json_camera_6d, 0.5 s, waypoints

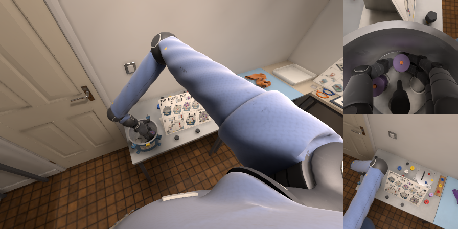R -154 146 985, 42 42 80, 42 70 -58, 33, tips 0 -28 176, 15 27 177, -15 27 178. Base. Head -19 50. Camera 907, 0 -63 -77
{"arm": {"position": [-0.154, 0.146, 0.985], "rotation": [0.804, -0.582, -0.123, 0.417, 0.699, -0.581], "gripper": 0.033, "thumb": [0.000, -0.028, 0.176], "index": [0.015, 0.027, 0.177], "middle": [-0.015, 0.027, 0.178]}, "base": [0.000, 0.000, 0.000], "head": [-0.331, 0.878]}

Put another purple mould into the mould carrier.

{"arm": {"position": [-0.154, 0.145, 0.985], "rotation": [0.802, -0.585, -0.121, 0.423, 0.699, -0.577], "gripper": 0.045, "thumb": [0.000, -0.036, 0.176], "index": [0.015, 0.034, 0.178], "middle": [-0.015, 0.034, 0.178]}, "base": [0.000, 0.000, 0.000], "head": [-0.330, 0.878]}
